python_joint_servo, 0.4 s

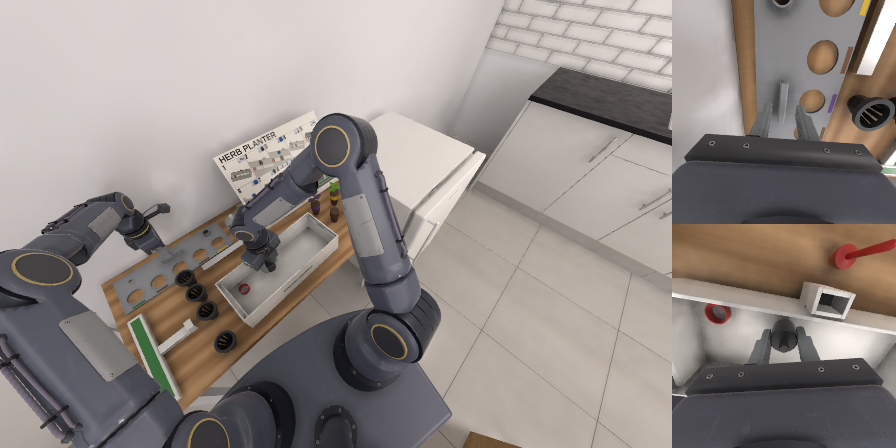R joints -15 50 15 103 -43 47 29, 425 -13 48, 0 0 -100, 53 -85 0, 35. L joints 6 60 2 53 -24 66 -71, 640 269 54, 0 0 -100, -97 -26 0, 34. Torso joints 505. Base. Camera 38 -36 710, 51 -30 -81, -50 -86 0
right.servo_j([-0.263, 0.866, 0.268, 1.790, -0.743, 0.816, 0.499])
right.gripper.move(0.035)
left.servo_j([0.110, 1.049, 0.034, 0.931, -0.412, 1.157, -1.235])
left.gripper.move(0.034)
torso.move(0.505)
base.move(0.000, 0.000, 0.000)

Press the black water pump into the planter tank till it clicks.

right.servo_j([-0.265, 0.873, 0.263, 1.793, -0.748, 0.806, 0.505])
right.gripper.move(0.025)
left.servo_j([0.110, 1.048, 0.034, 0.931, -0.412, 1.159, -1.236])
